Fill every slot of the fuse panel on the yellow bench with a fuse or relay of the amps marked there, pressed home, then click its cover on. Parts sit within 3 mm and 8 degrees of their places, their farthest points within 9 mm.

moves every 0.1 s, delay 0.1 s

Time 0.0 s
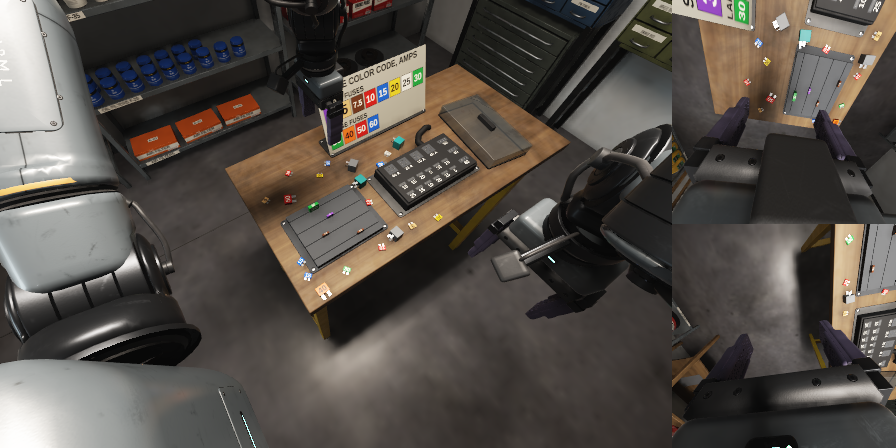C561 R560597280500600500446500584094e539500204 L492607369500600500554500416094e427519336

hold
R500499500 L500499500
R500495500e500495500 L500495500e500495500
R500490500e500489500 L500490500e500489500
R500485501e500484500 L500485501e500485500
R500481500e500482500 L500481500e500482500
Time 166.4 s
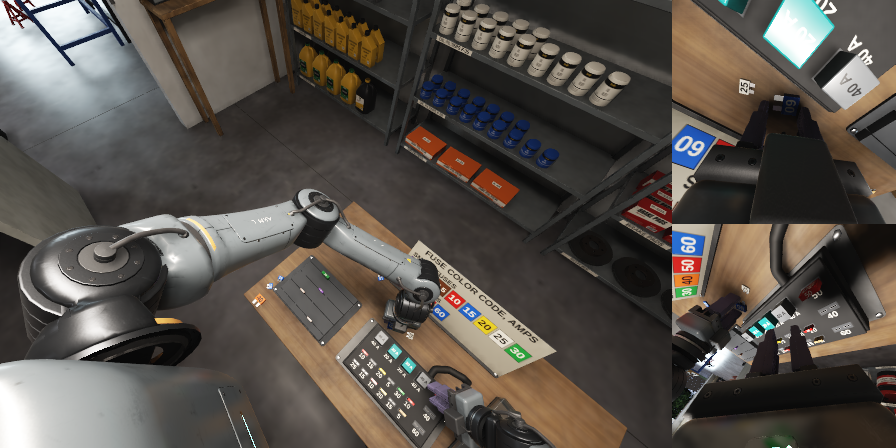C561 R559696242462584539524550417020e592592154 L547722286500600500406500535043e489622319

R488490505526473497500 L499492500500539500500
R491492503520481497500 L500495498500545500500
R494495502514488498500 L501495498500546500500
R498497502507494499500 L500496498500546500500
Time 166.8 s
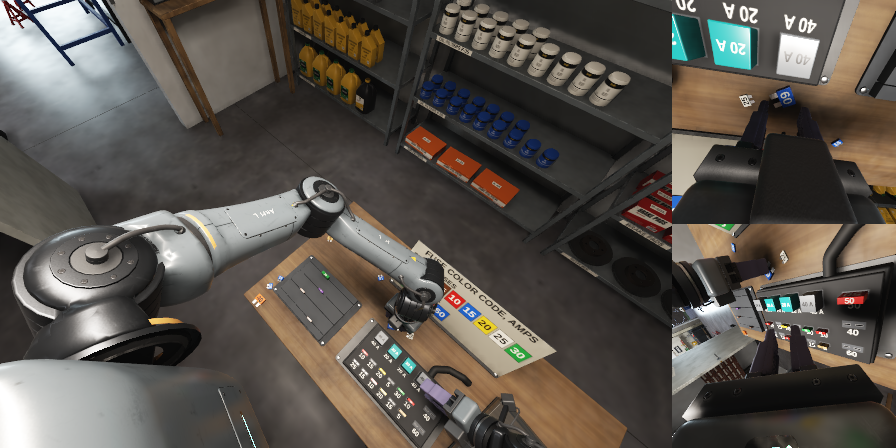C561 R555693243451571550548570448020e592593150 L547719285500600500447500585043e493616322

L499496498500546500500
R500500500 L500496497500544500500
L500497497500540500500
L500498497500530500500
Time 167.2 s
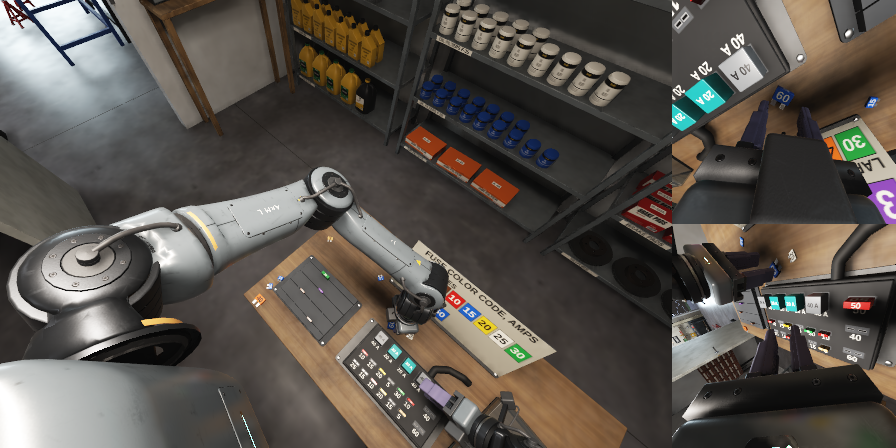C561 R555692243451571551549571449020e592593150 L547717284500600500511500599043e496610322

L499499498500519500500
L500499500500510500500
L500500500
hold
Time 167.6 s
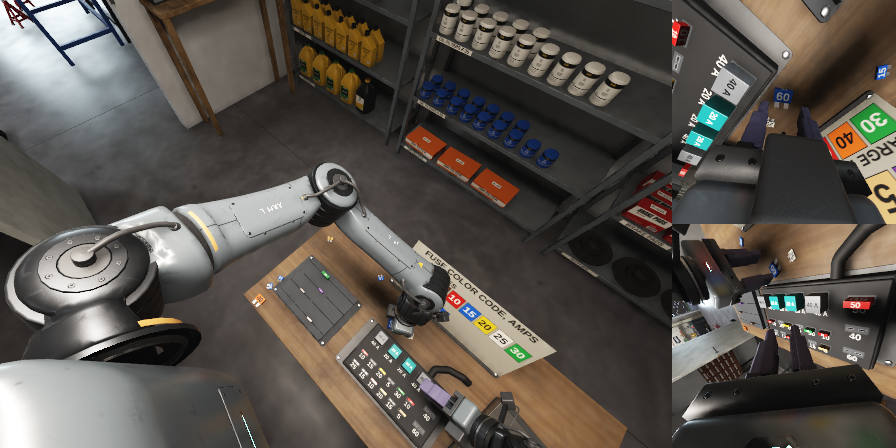C561 R555692244451571551549571449020e592593150 L547717284500600500529500596043e497608322

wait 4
L500500500500500500495
hold
hold
hold
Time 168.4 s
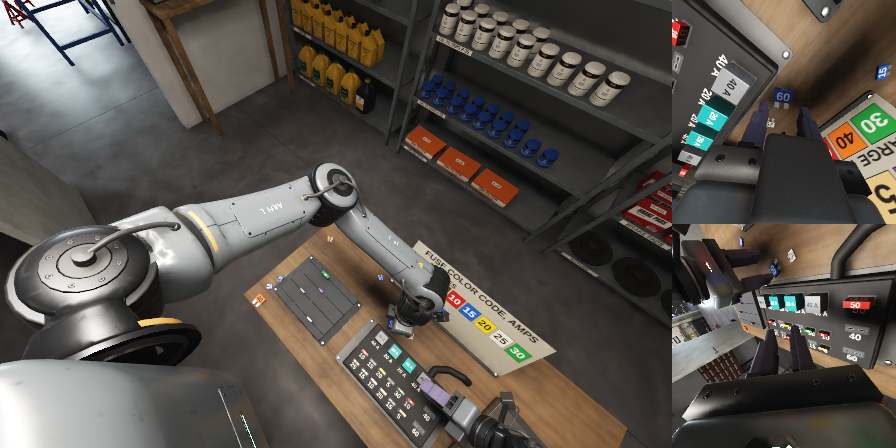C561 R555692243451571551549571449020e592593150 L547717284500600500529500596038e497609322

L501503500
L502507499500499500500
L503511498
L503515498500499500500
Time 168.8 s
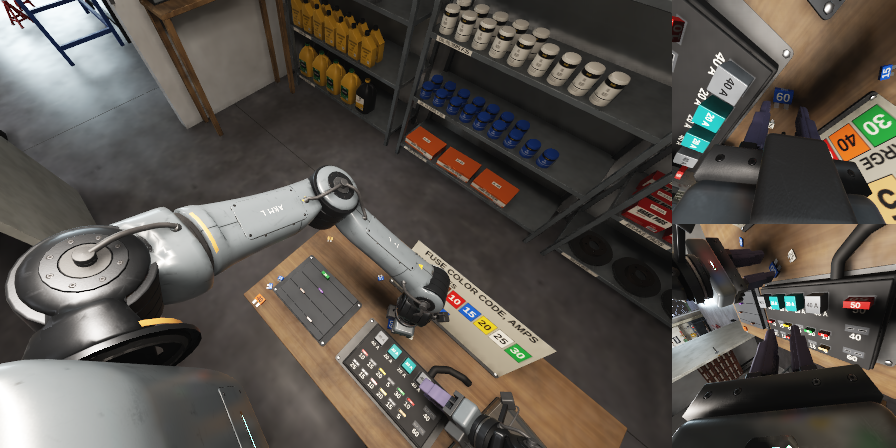C561 R555692243451571551549571449020e592593150 L548720283500600500528500596038e498610320

L502515499
L501511499
L500508500
L500506500
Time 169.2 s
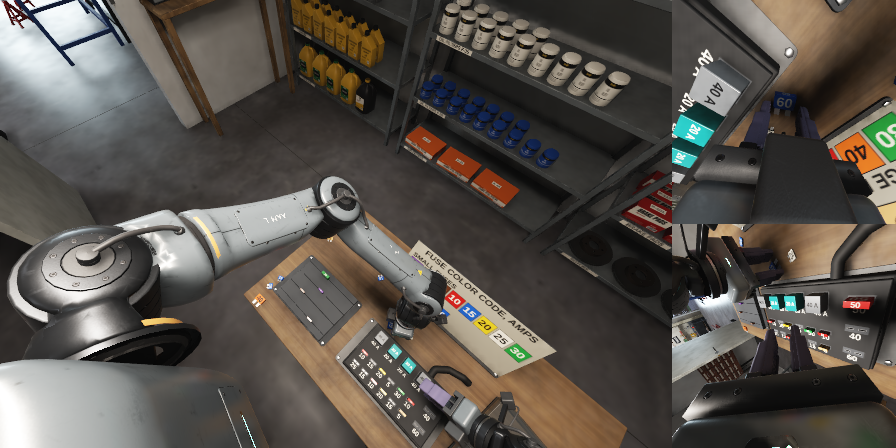C561 R555692244451571551549571449020e592593150 L548725283500600500527500596038e499613318

L500504500
hold
hold
L500500500500500500480
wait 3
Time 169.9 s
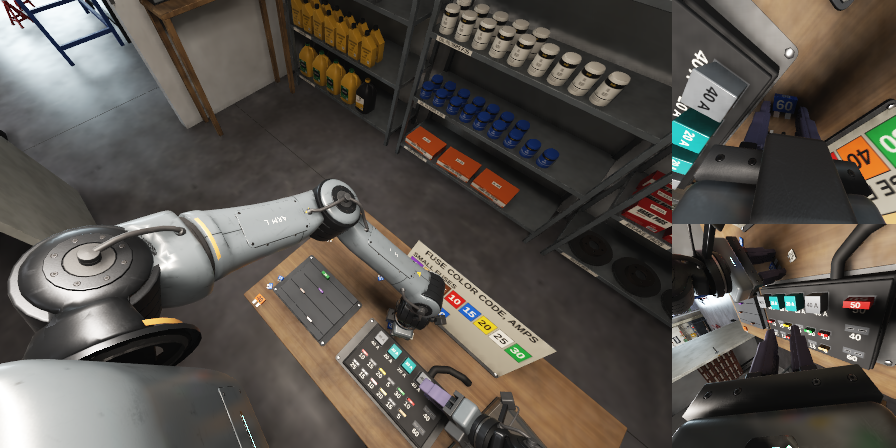C561 R555692244451571551549571449020e592593150 L548726283500600500528500596038e499614317

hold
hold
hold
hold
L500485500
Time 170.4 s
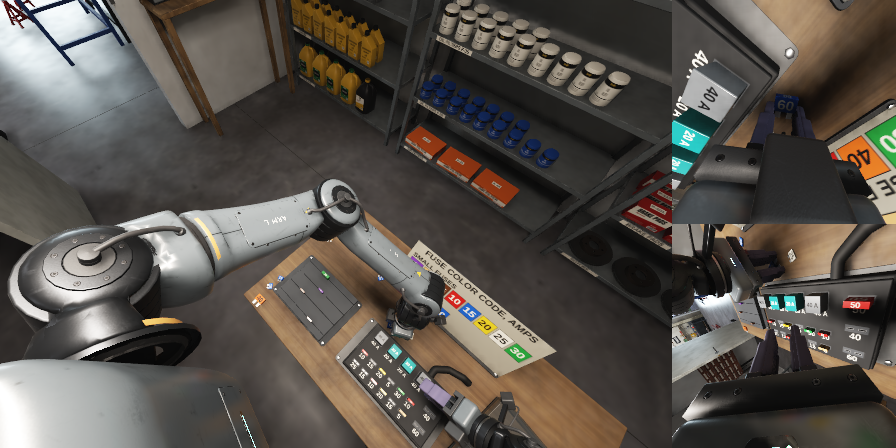C561 R555692243451571551549571449020e592593150 L548726283500600500528500596028e499614317

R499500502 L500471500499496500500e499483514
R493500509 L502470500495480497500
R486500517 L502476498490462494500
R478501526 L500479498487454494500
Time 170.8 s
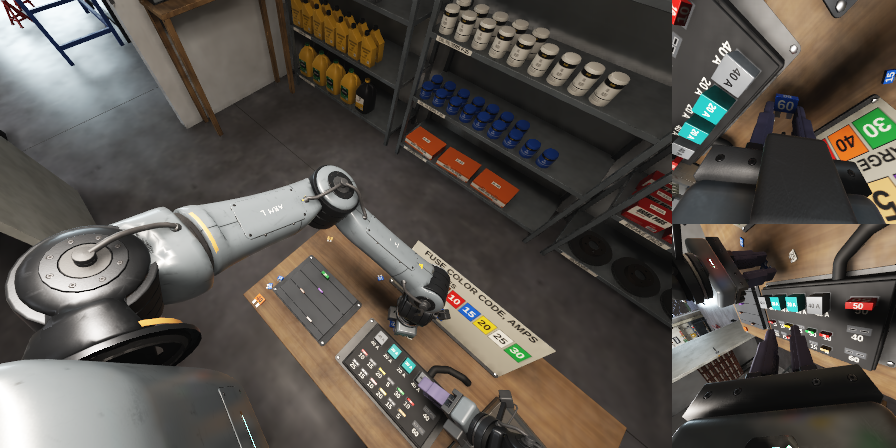C561 R553692246451571551549571449020e592594153 L549716283504600495506504600029e492610326

R474500533 L501479497485453495500
R474500533 L499480496483454497500
R476500529e498508529 L495482494481455499500
R482500522e498505523 L489486491479455501500
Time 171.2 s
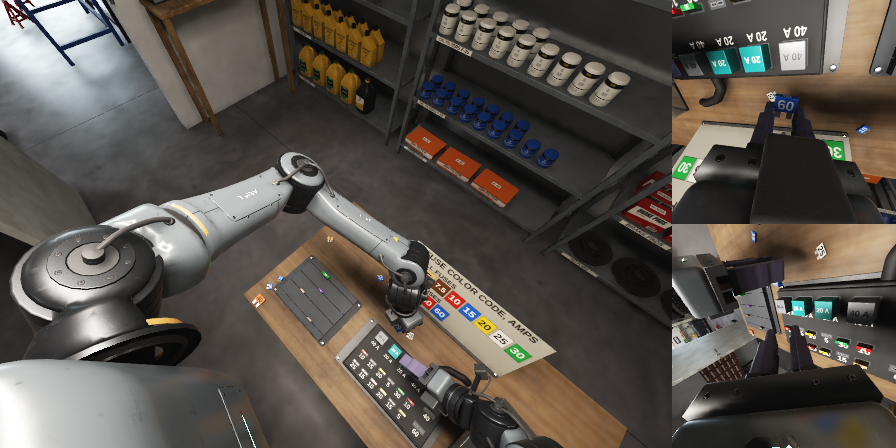C561 R542693260451571551549571449020e591599166 L549706281519596480441528576028e475614335

R488499515 L486490490478456503500
R494500506 L484495488477458504500
L484497488475458506500
L483497488473459507500
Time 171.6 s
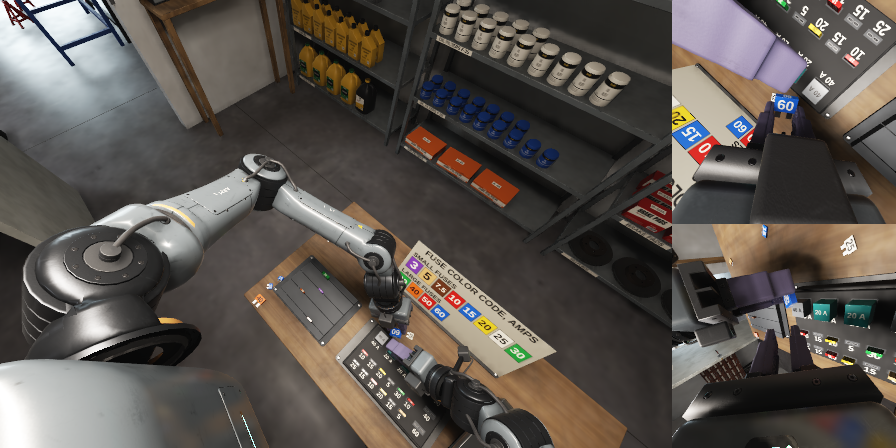C561 R537692265451571551549571449020e591600170 L542703276533588466408539511028e455620337

R500500500 L483497489472462508500e459507499
L484497490472465510500e464504498
L487497492474469510500e469504496
R500500500 L490499493480477508500e477503496
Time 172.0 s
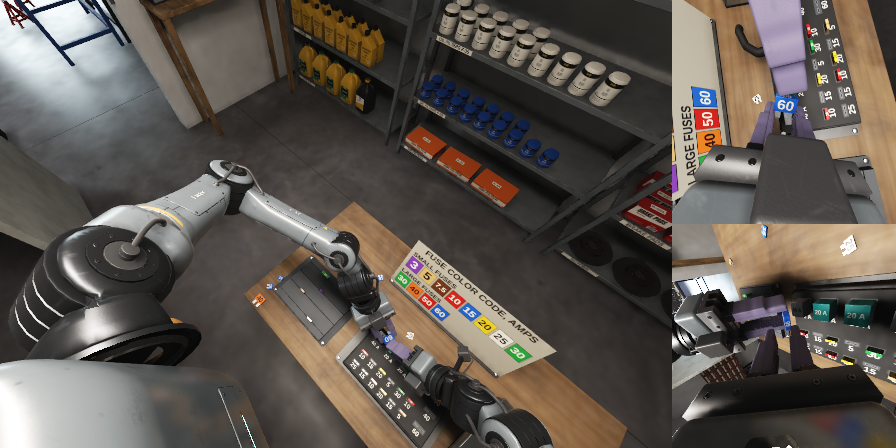C561 R537692265451571551549571449020e591600170 L535701272545576453417516446028e439623336

L493499495486486505500
L497499498493493502500
hold
hold
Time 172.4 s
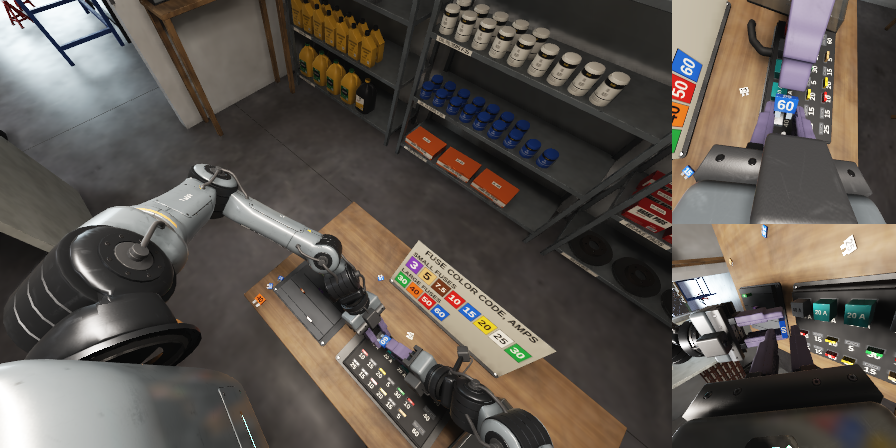C561 R537693265451571551549571449020e590600170 L532701270550571450429500430028e435623335

hold
hold
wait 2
R497504503
R495508507
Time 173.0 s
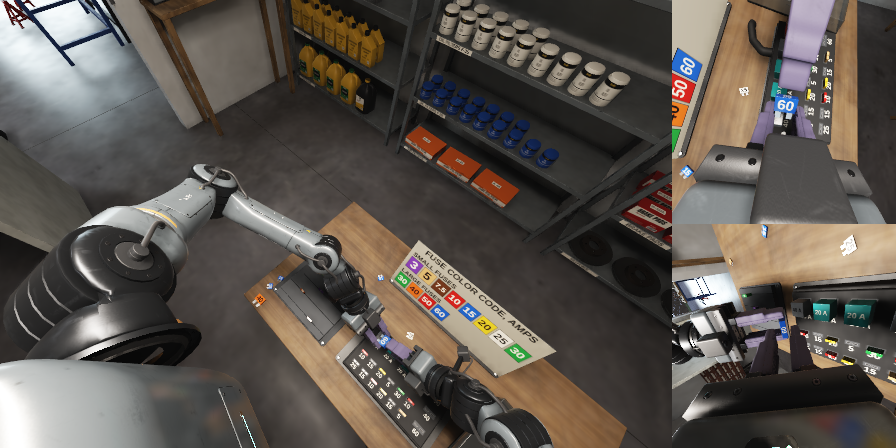C561 R537693266451571551549571449020e590601171 L533701270550571450428500430028e435623335

R493510508
R494509506
R496506504
R498504503
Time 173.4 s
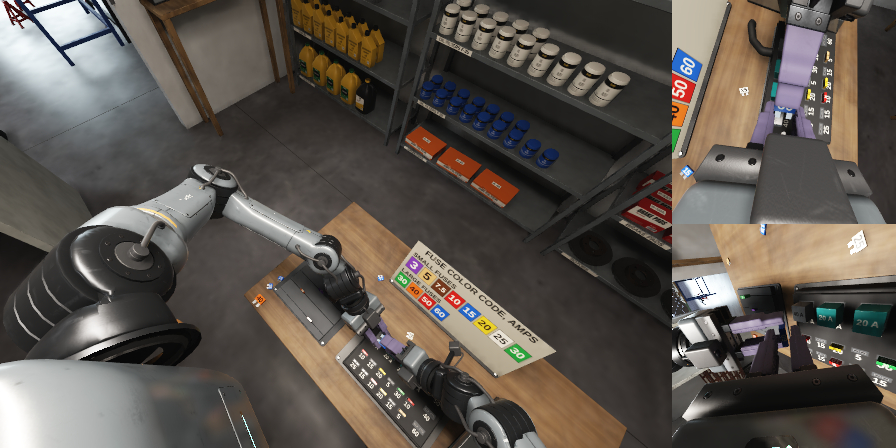C561 R534697268451571551549571449020e589604174 L532701270549571450428500430028e435623335

R499502502
hold
hold
R500500500500500500479
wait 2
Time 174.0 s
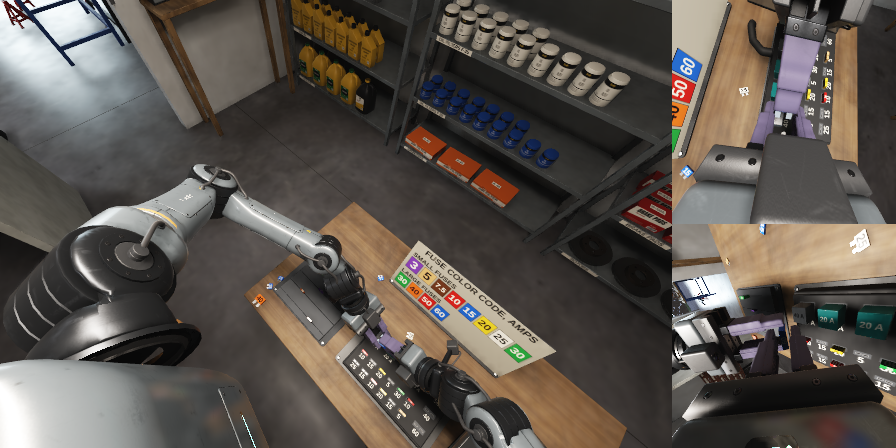C561 R534698269451571551549571449020e588605175 L532701270550571450428500430028e435623335

hold
hold
hold
hold
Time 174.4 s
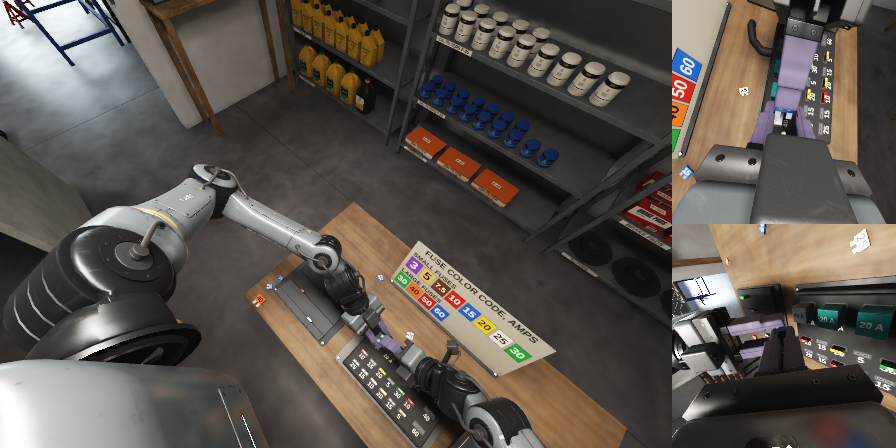C561 R534698269451571551549571449007e588605175 L532701270549571449428500430028e435623335

hold
L500500500500500500513
hold
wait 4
R504500495498502501500 L496499505
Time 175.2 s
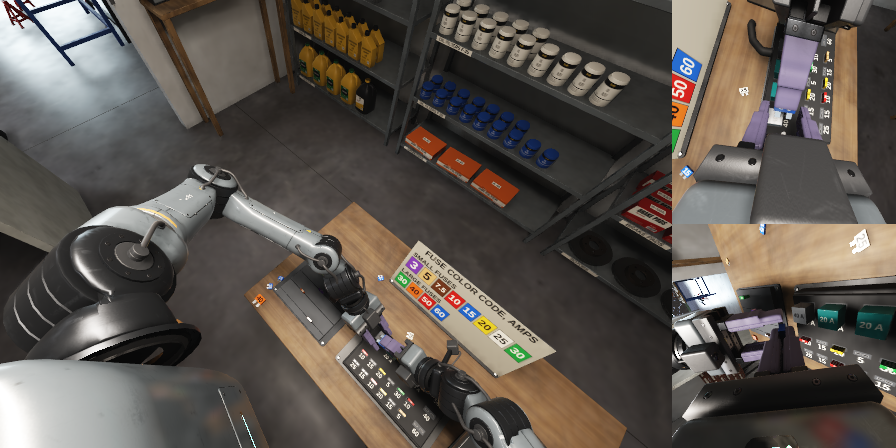C561 R534698269451571551549571449007e588605175 L532701270549571449428500430041e435623335

R510500486494505501500 L491497514500499501500
R515502476486513502500 L497500515503497506500
R516504466476523503500 L514506509507495513500
R517504460471530503500e505489487 L528510502509493517500
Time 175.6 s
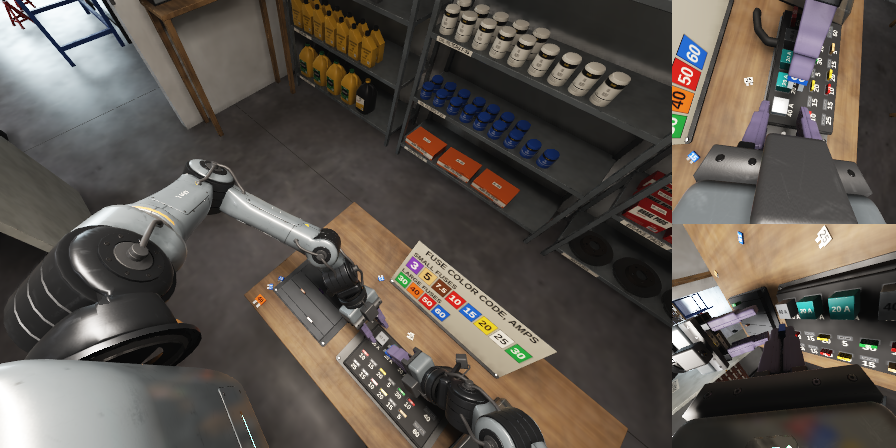C561 R539699259458580544534558426007e590602169 L533702275544578455432497427041e438622336

R516503459471534502500e504489491 L531510499510492518500
R515503459472536500500 L529510499511492518489
R515504459474537497500 L529509499512491517500
R515504459476538495500 L529509499513491517500
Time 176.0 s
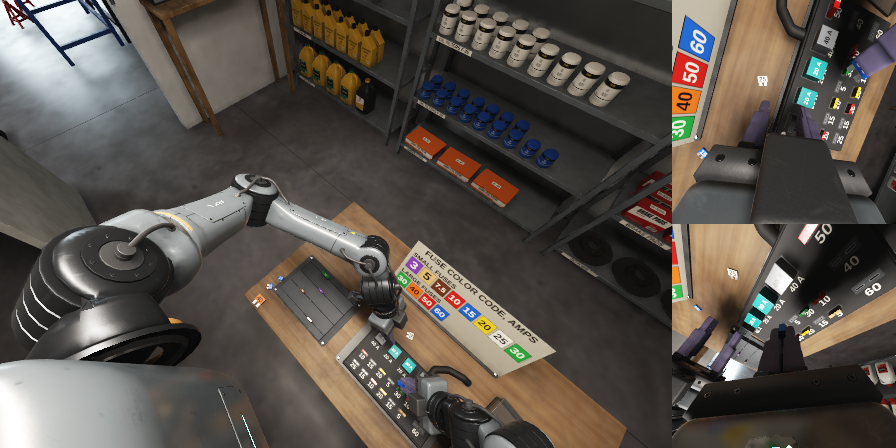C561 R546700241477594525485522404007e591599164 L546706275526593473443492418039e464627329

R515503459479539494500 L529510500513491516500
R515505461482537492500e500500504 L525513500513491515500
R513510465484534491500e499504510 L516518500512491514500
R508515476489525493500e497509510 L508520501510493511500
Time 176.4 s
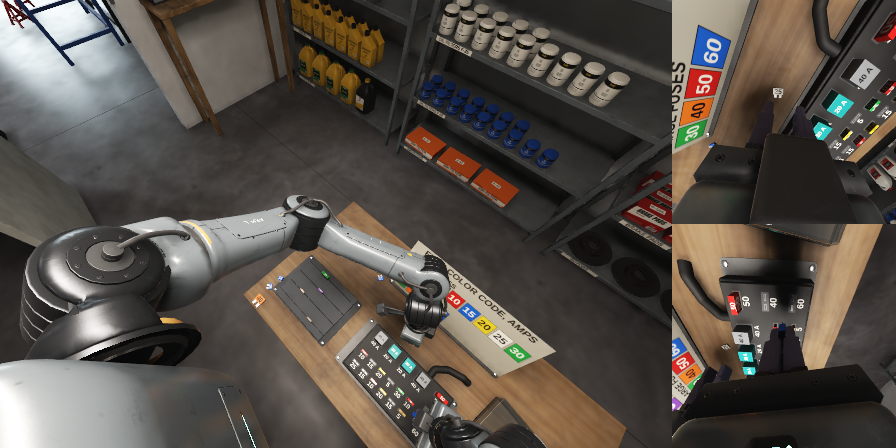C561 R553703224497600504436501423007e591599165 L557712275506600494457497410030e490626314

R503519489495512497500 L502518501506496506500
R500516497 L500513501503498502500
hold
hold
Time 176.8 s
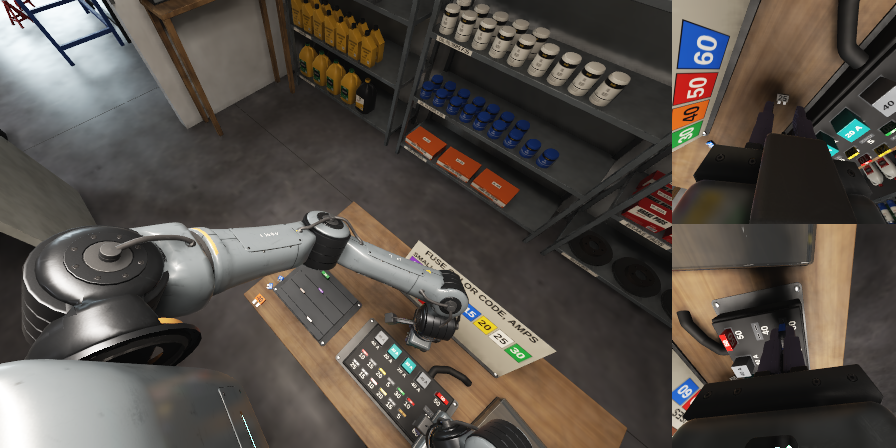C561 R554708221500600500428500431007e590602166 L557718275500600500460500408030e495626308

hold
hold
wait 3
R500502500 L498505501
R500504500 L496509503
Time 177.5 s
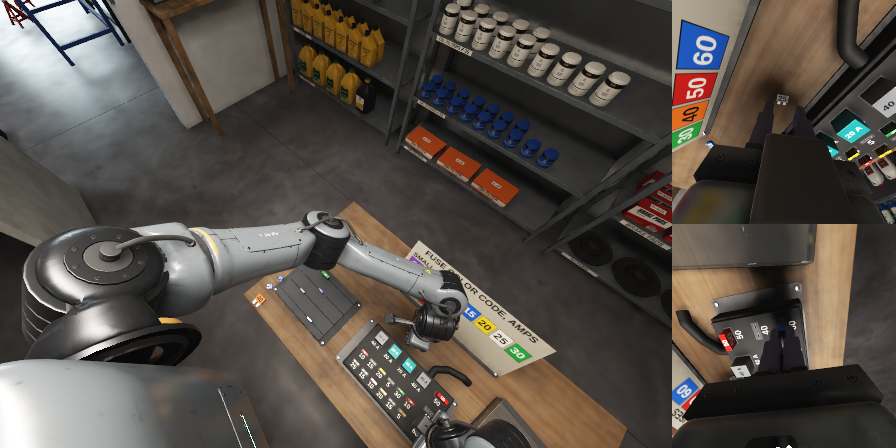C561 R554708221500600500428500430007e590603166 L557718275500600500460500408030e494627308

R500505500 L494513504500499500500
R500505500 L496515504
R501507499 L497513502500499500500
R501508498 L499509500
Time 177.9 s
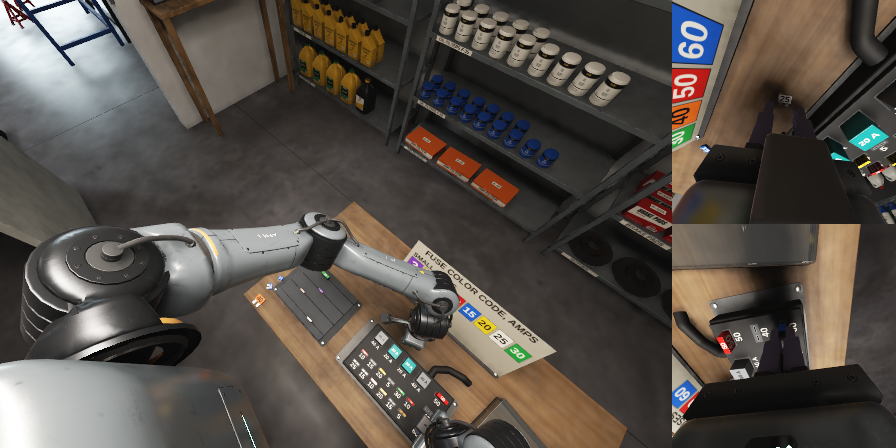C561 R554711221499600500428500430007e589604166 L555724277500600500461500408030e493629308

R502508497 L500506500
R502508497 L501505500
R502508497499500499500
R502507498 L500501499
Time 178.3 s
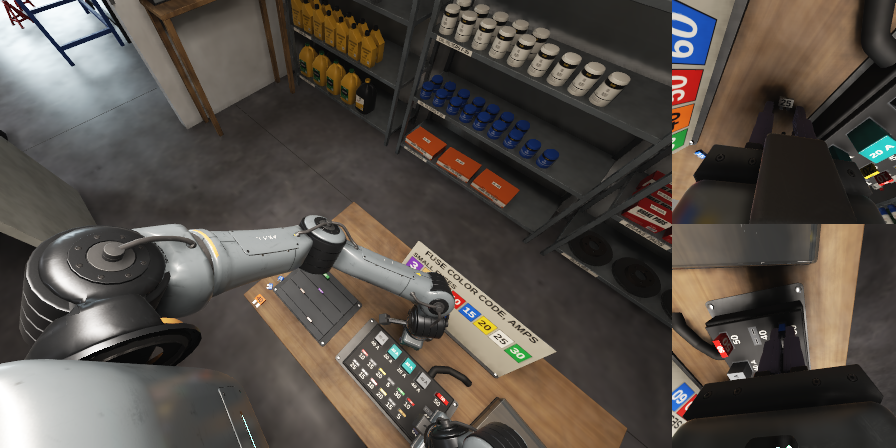C561 R554712221499600501428500430007e589605166 L555727277500600500462500408030e493629307

R500506499
R499505500
R499504501
R498504501
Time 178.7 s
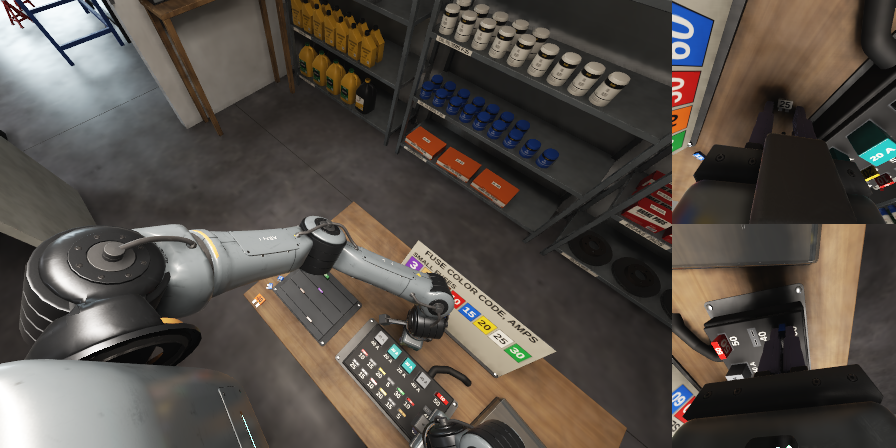C561 R554713221500600500428500430007e589605167 L555727277500600500462500408030e493629307

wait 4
L499500501
hold
hold
L499499501
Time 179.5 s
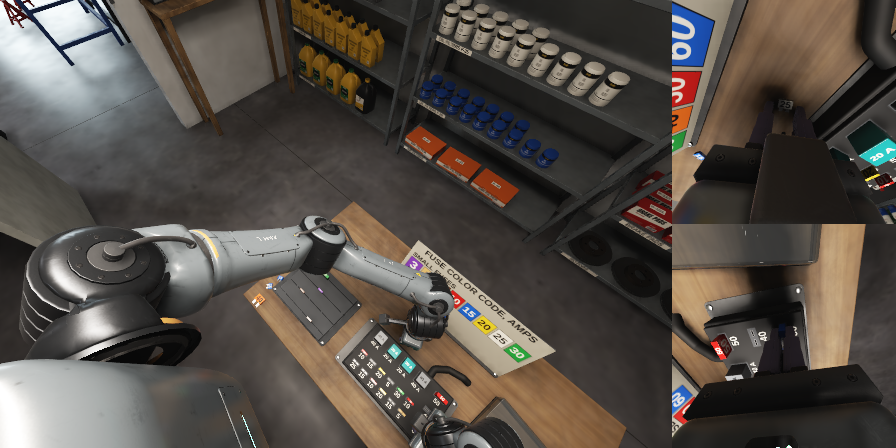C561 R554713221500600500428500430007e589605168 L555727277500600500462500408030e493629307

hold
R498505501 L499500501
R499508500
R500510500
R500511499
R500510499
R500506500
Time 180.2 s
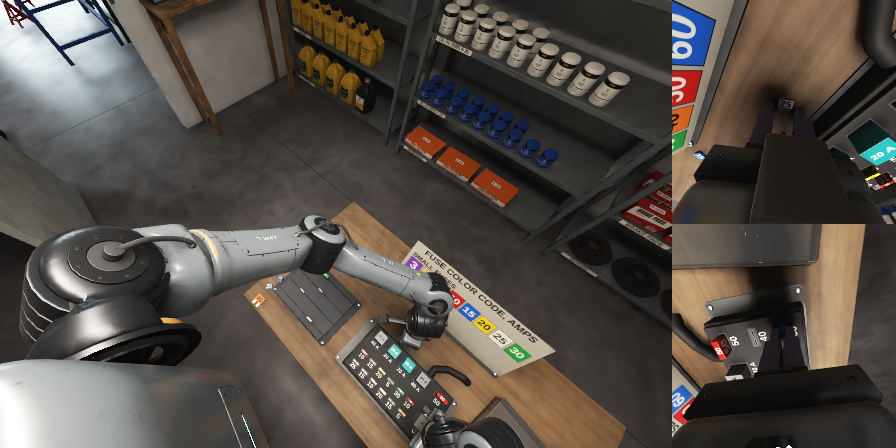C561 R554713221500600499429500430007e589606168 L555727277500600500462500408030e492629307

R500502500 L499500500500500500479
R501501500
hold
hold
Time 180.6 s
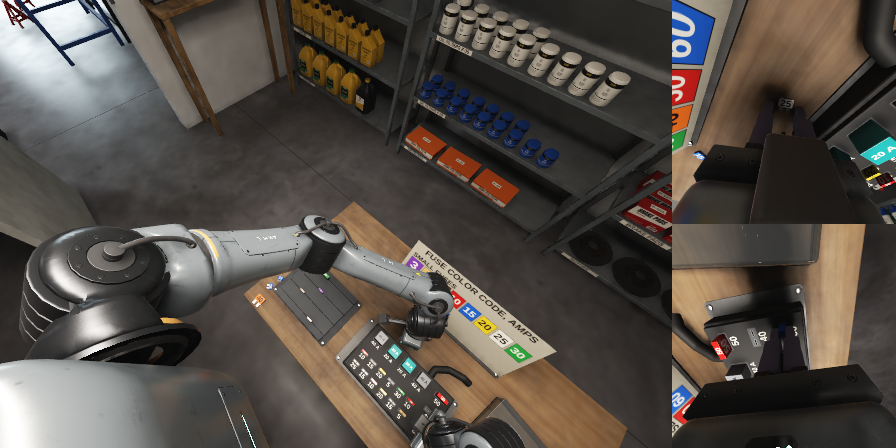C561 R554713221500600500429500430007e589605167 L555726277500600500462500408019e492629307

hold
hold
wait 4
L501500499
hold
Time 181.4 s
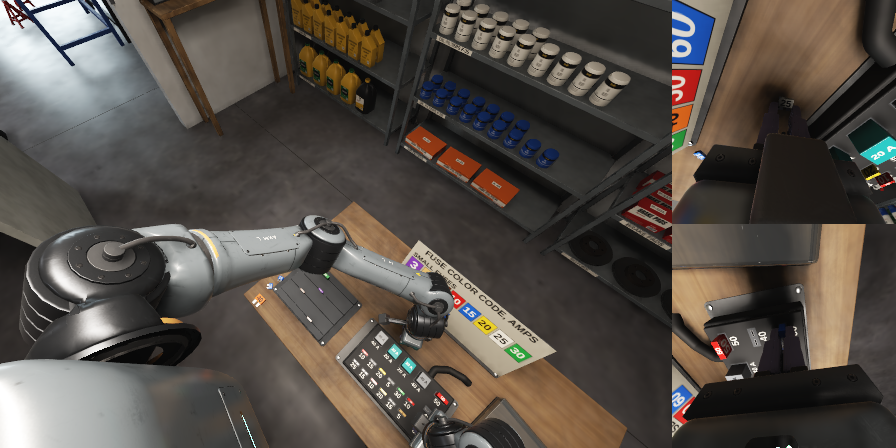C561 R554713221500600500429500430007e589605167 L555726277500600500462500408018e493629307

hold
hold
R500500500500500500500
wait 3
R500500500500500500510 L500487500
L500473500499501499500
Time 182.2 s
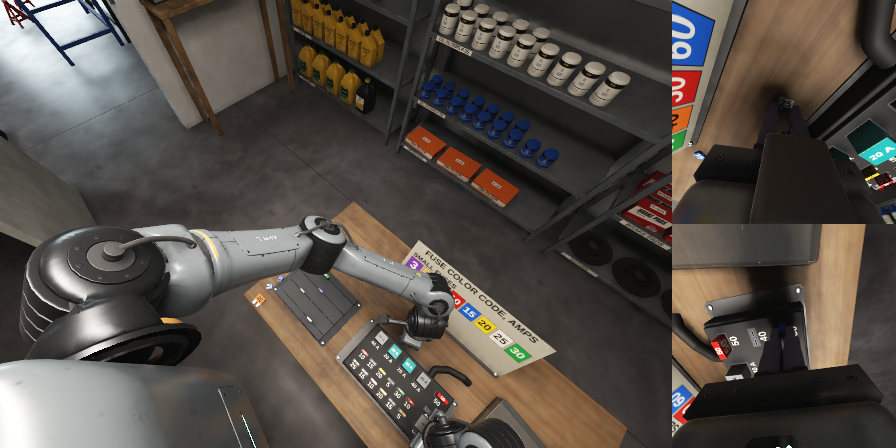C561 R554713221500600500429500430007e589605167 L555726277500600500462500408018e492629308

L498466500494504495500
L491466501490507490500
L480473503487509487500
L471482504487510485500
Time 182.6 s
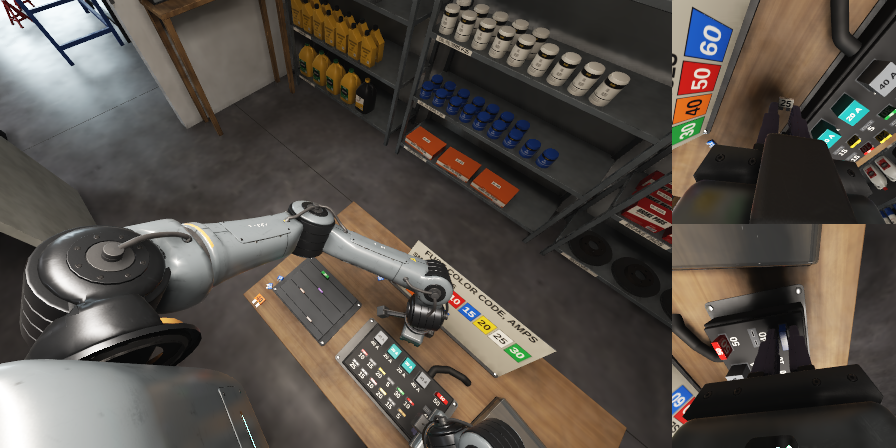C561 R554713221500600500429500430017e589605167 L553711277511599490455496411018e478627322

L466488505487510484500
R500498500 L464490506487510483500
R500488501 L464491507488510482500
R498477505502496501500 L465490507489509482500
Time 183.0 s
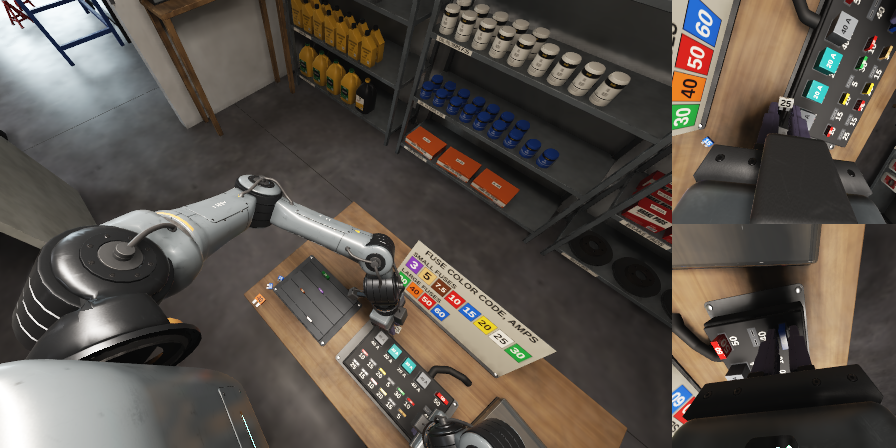C561 R554712221500600500428500430017e589604167 L538705280531590468440492420018e447624335

R490476521508482505500 L468490506490508483500
R481481538513468509500 L471491506491507484500
R477486548517463509500e502494509 L477493505493505488500
R476490550519462508500e501497512 L485496504496503492500
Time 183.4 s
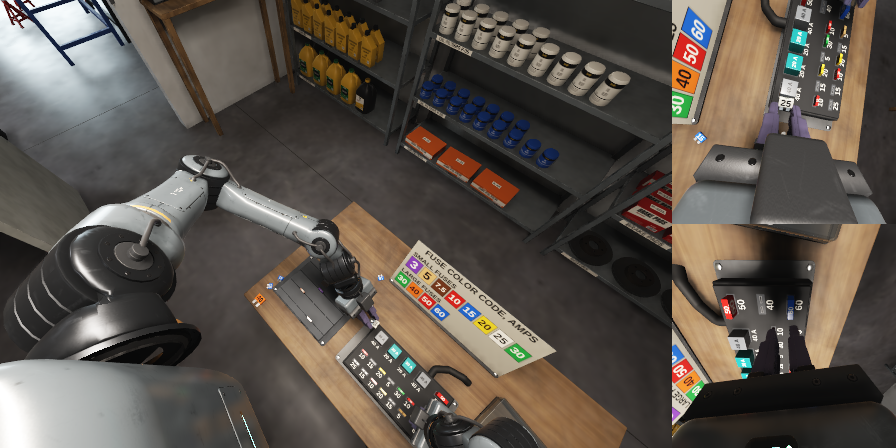C561 R548703233489599512455506411017e591600168 L524701283546575452430498429018e426617338

R476491550521463505500e499501513 L493498501498502496500
R475491550524464504500e497504514
R475490550526464502500e496506515 L500501500500500500500
R476490549527466500500e495507517
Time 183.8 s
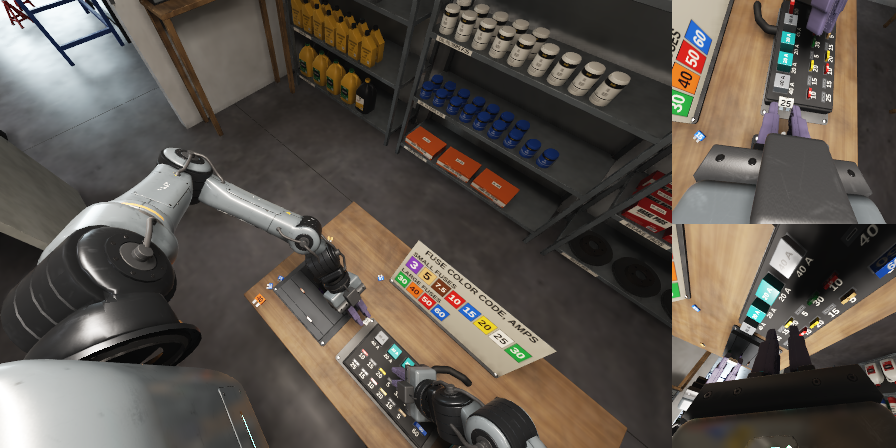C561 R537698255469589532508536407017e590601175 L521700283549571449428500430018e424615338

R477490547528470498500e494507518
R479491542526474497500 L500500500
R484493531520481498500
R490496521514488499500
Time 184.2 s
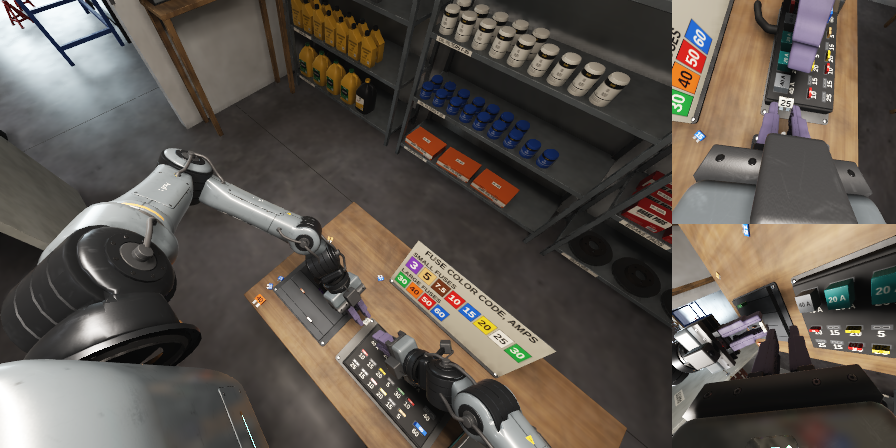C561 R527694274454575547544566439017e587604183 L521701283549571449428500430018e424615338

R495499510507494499500
hold
hold
hold
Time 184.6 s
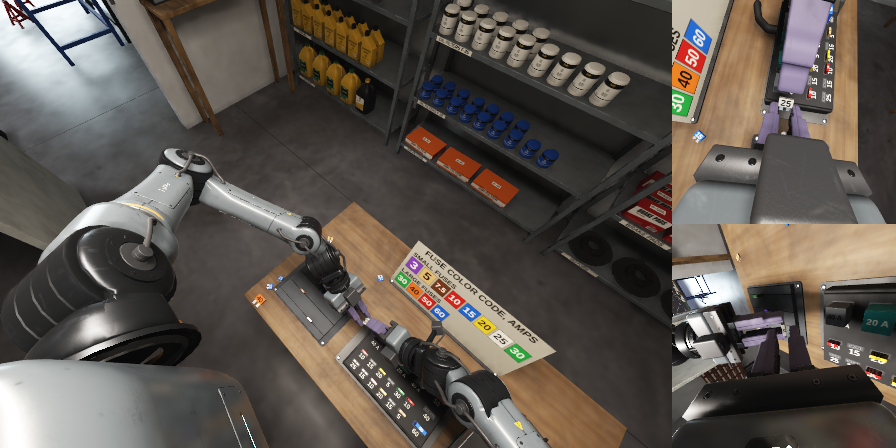C561 R526694278450571550550571449017e586605184 L521701283549571449428500430018e424615338

hold
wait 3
R498503503
R496507505500501500500
R494508506
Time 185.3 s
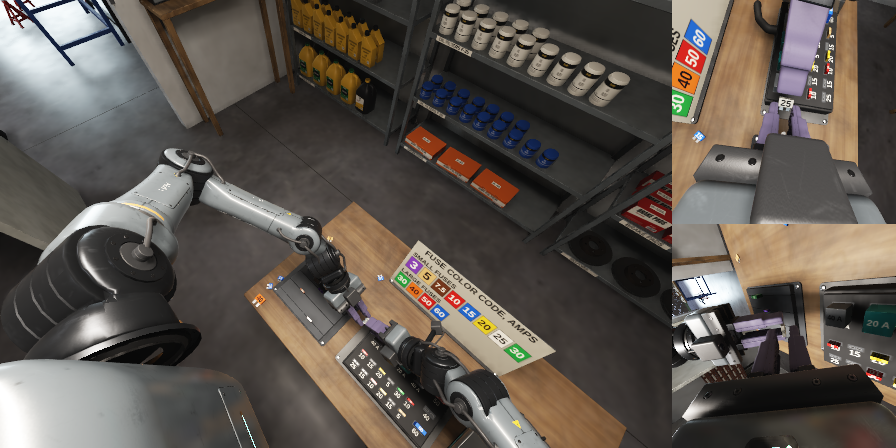C561 R525695279451571551549571449017e586606185 L521701283549571449428500430018e424615338

R495507505
R496505504
R498504503
R499502501
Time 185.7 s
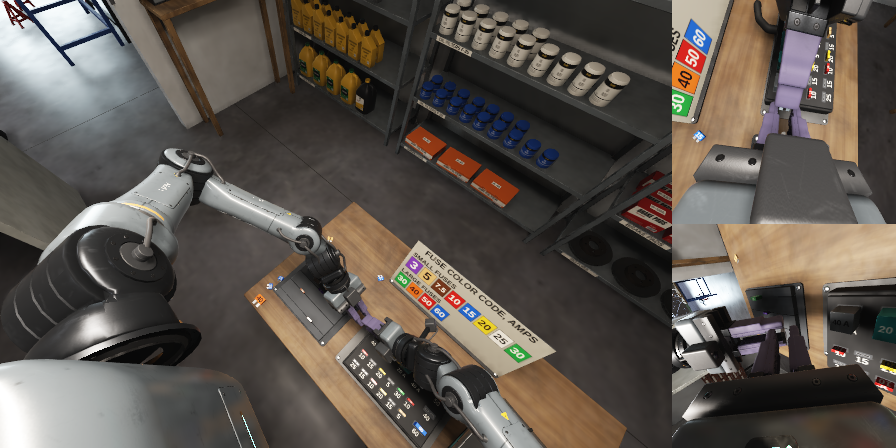C561 R523697281451571551549571449017e584608187 L521701283549571449428500430018e424615338

hold
R500500500500500500482
R500500500
hold
hold
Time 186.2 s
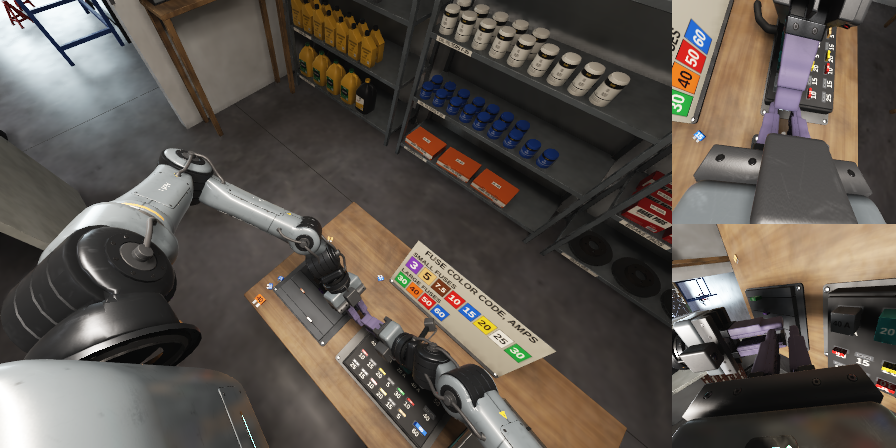C561 R523697281451571551549571449004e584608187 L521701283549571449428500430018e424615338

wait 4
L500500500500500500513
hold
hold
hold
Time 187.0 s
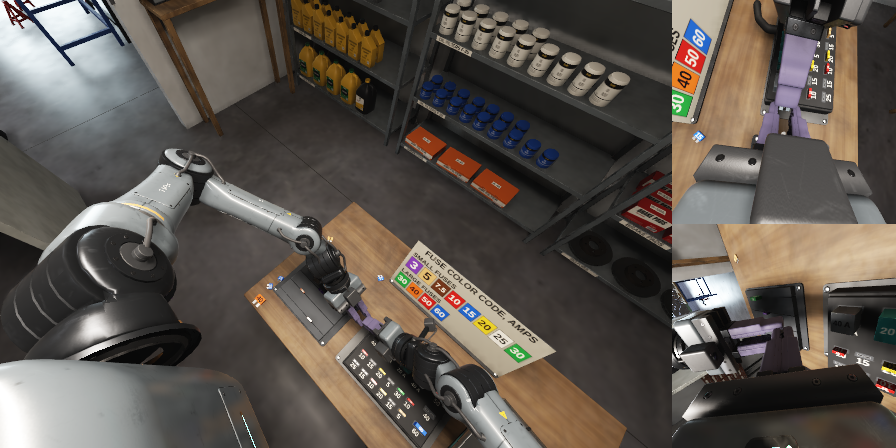C561 R523698281451571551549571449003e584609187 L521701283549571449428500430029e424615338

hold
hold
R502500496498502501500 L495499505500499501500
R505501489494505501500 L487497515499497502500
R504503484486513502500 L481500529497489510500
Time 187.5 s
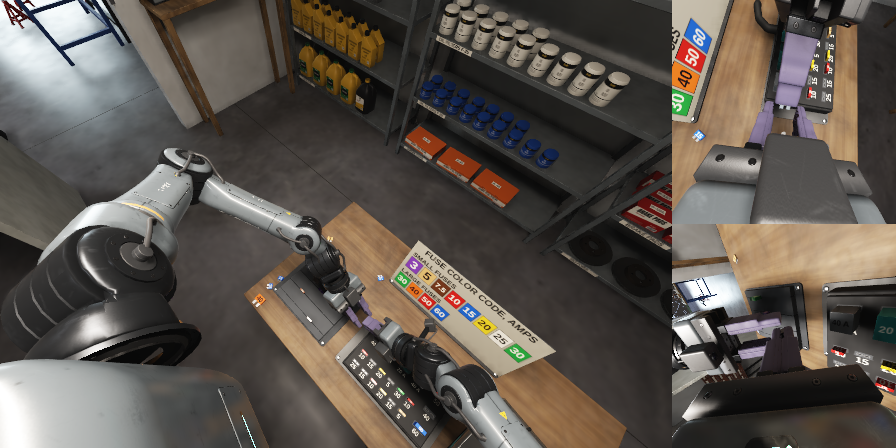C561 R524698280452572550547570446003e585608186 L520700285549571450429499430031e421613339

R499505482476523503500e501498503 L481505541494477522500
R494506481471530503500e497500512 L484509548493469529500
R492506481471534501500e493503518 L486511551494465530500
R491506481473535499500e489506522 L486512550495462528500
